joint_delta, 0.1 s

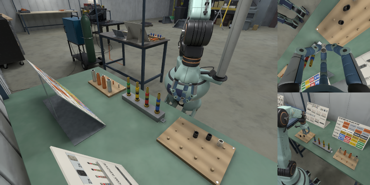R joints -29 11 108 -5 53 16, 377 206 160, 0 1 -100, 96 27 0, 13, tips 0 -15 146, 13 7 146, -12 6 146. Torso joints 251. Base. Camera 833 404 496, -59 -58 -56, -71 70 2

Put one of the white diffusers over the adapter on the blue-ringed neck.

R524485497500518380487t500509496i487494493m512493493 B500500500
